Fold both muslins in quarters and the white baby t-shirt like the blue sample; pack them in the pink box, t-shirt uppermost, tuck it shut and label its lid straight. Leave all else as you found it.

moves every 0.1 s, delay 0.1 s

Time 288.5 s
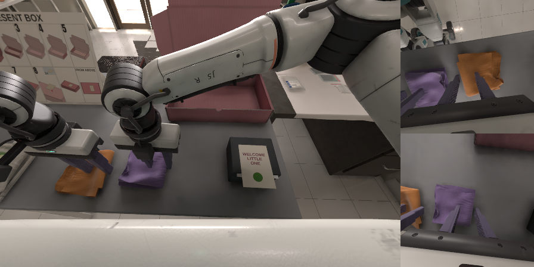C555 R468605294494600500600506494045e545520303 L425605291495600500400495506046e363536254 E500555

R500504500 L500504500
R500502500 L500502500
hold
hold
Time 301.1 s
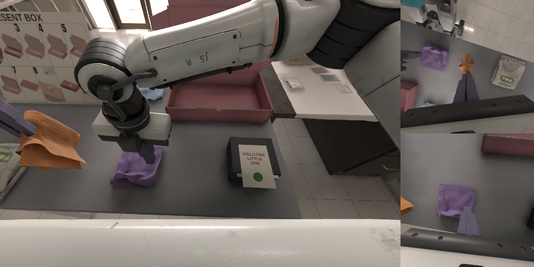C555 R463596295491600500599509495000e543517302 L408563298497600500411497455002e362528249 E500555

L501494511501482499500e503493507
L501494512500482500500
L501494513500482500500
L501495513501483499500
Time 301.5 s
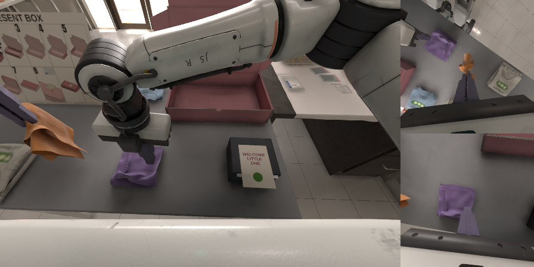C555 R463596295491600500599509495000e543517302 L408560303498600499427498432002e364525253 E500555

L501496513501483499500
L502496514501482500500
L502496514500482500500
L502496514500482499500
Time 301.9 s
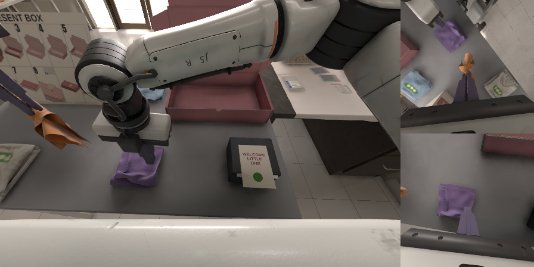C555 R463596295491600500599509495000e543517302 L409558309499600499448499415002e366524258 E500555

L502497513501482499500
L502498513501482500500
L503498513500482499500e504495507
L505498514500483498500e505494508
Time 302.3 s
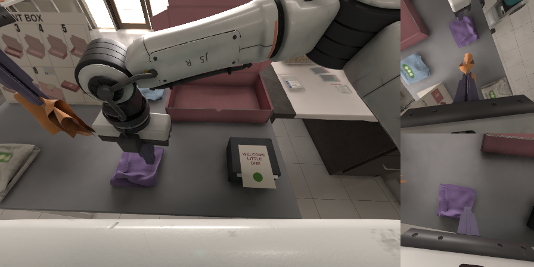C555 R463596295491600500599509495000e543517302 L410557315501600499474500404002e368522262 E500555

L507498514501483498500e506494509
L510498514501482499500
L513498514500482498500
L515498515500483498500
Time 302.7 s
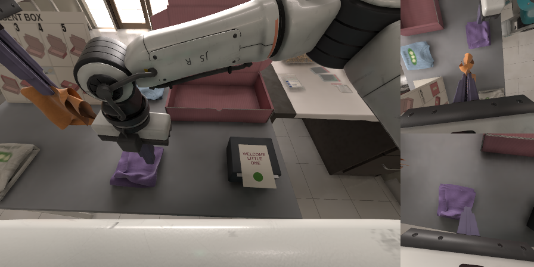C555 R463595295491600500599509495000e543517302 L415556321503600500501500400002e371519266 E500555

L517499515500483498500
L518499515500482498500
L520498515500482498500
L522498515501482498500
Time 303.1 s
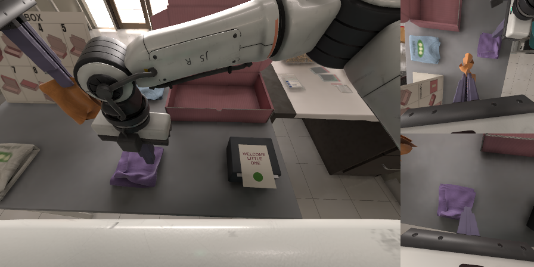C555 R463595295491600501599509495000e543517302 L423555328506600501528499404002e375517273 E500555

L523499515501482498500
L523499515500482498500
L524499515500482498500
L524499515500483498500
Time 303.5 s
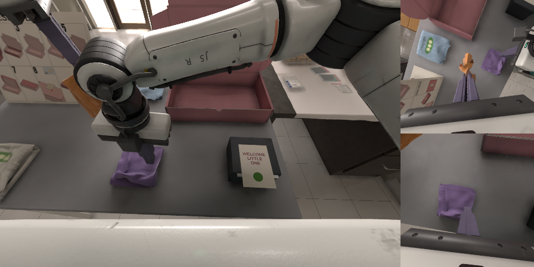C555 R463595295491600500599509495000e543517302 L433555334508600503553498415002e381515279 E500555

L524499515500483498500
L524500514501482497500e514491511
L524500513501482498500
L524499514500484497500
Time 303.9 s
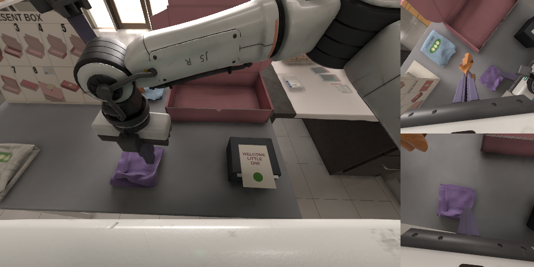C555 R463596295491600500599509495000e543517302 L444555340510599506574496433002e388512285 E500555

L524500515500487496500
L525501514500488496500
L526500514500489496500
L527500515499490496500
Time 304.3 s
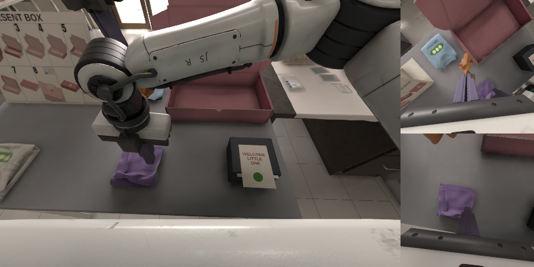C555 R463596295491600500599509495000e543517302 L455555347514599507585491448002e396511290 E500555

L529501516499490496500
L530501515500490496500
L530501514500490496500
L530501513500489496500
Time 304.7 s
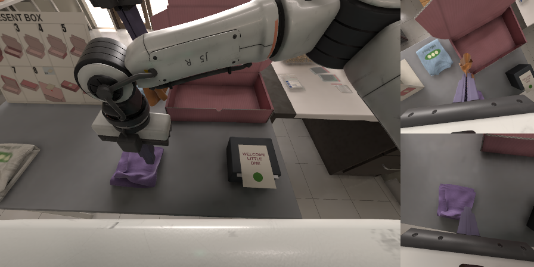C555 R463596295491600501599509495000e543517302 L468555353519598508591485462002e405511296 E500555

L531502512500489496500
L530502510500490496500
L530502508500490496500
L530502506500490496500
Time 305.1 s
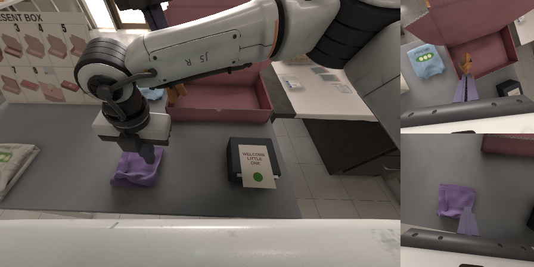C555 R463596295491600500599509495000e543517302 L482556357523597511595480478002e414511299 E500555

L530503504500492496500
L529504503499495496500
L527506502499497497500
L525508501500498497500
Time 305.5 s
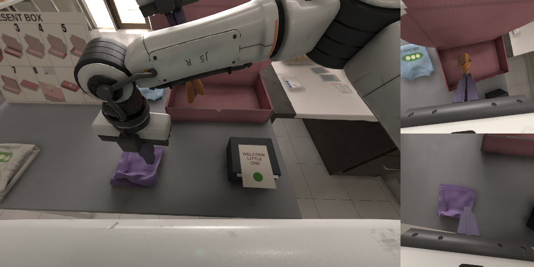C555 R463596295491600500599509495000e543517302 L495558359527596512596474487002e423512302 E500555

L521509500500498497500
L518508500
L516507500500499498500
L514506500499499498500
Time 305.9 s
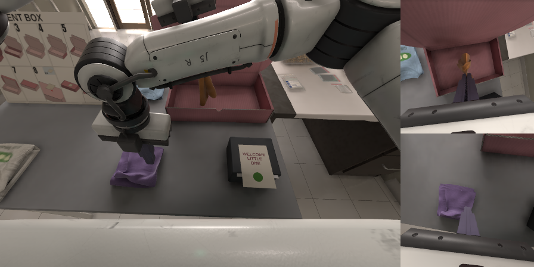C555 R463596295491600500599509495000e543517302 L503562359530595512595471489002e427514303 E500555

L511505500
L508503500500499499500
L505502500
L503501500
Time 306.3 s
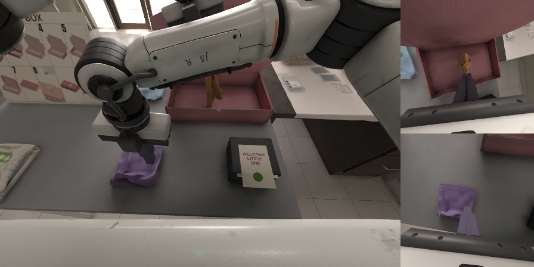C555 R463596295491600500599509495000e543517302 L507563359531594512595470490002e429515304 E500555

hold
hold
hold
hold
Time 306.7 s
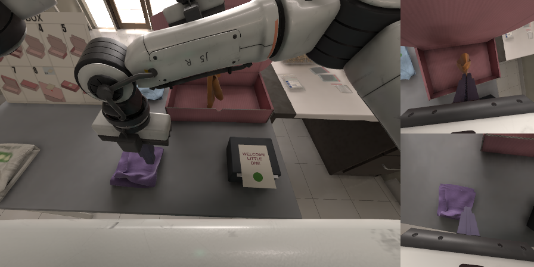C555 R463596295491600500599509495000e543517302 L508563359531594512595470490002e430515304 E500555

hold
hold
hold
hold
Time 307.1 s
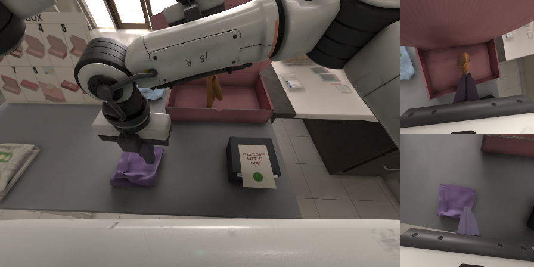C555 R463596295491600500599509495000e543517302 L508563358531594512595470490002e429515304 E500555

hold
hold
hold
hold
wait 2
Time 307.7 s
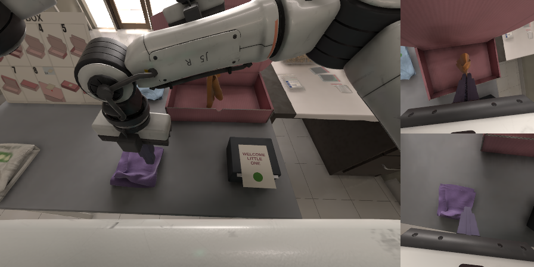C555 R463596295491600500599509495000e543517302 L508563359531594512595470490002e429515304 E500555

hold
L502500500
L504500500500500499500
L507501500
L510501499499500499500
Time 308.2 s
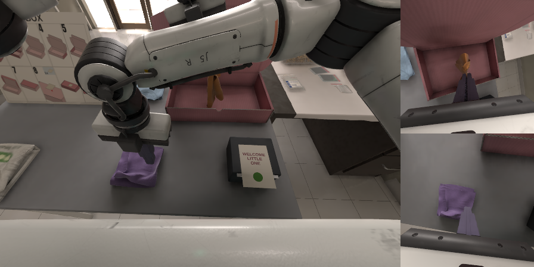C555 R463596295491600500599509495000e543517302 L509563359532594512594469490002e430515304 E500555

L514502499499500498500
L516504500500500497500
L516507500500500497500
L515508501500501496500
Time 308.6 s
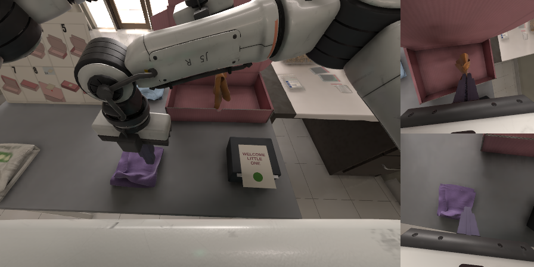C555 R463596295491600500599509495000e543517302 L516565358536593511593465491002e434516304 E500555

L511511502499501496500
L507514502499500496500
L504516501499500497500
L500517502499500497500
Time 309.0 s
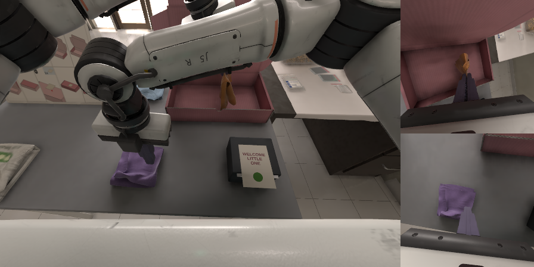C555 R463596295491600500599509495000e543517302 L520571359541591509591460490002e435521305 E500555

L493516502499500497500
L486513502499500497500
L482511501499501497500
L481510501499501497500
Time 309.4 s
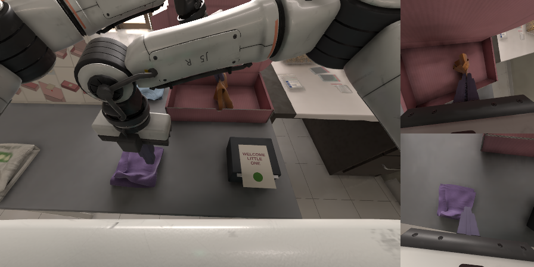C555 R463596295491600500599509495000e543517302 L514577360545589507589456491002e428526306 E500555

L482511502499500498500
L483511502499500498500
L484512501499500498500e484506497
L484511501499500498500
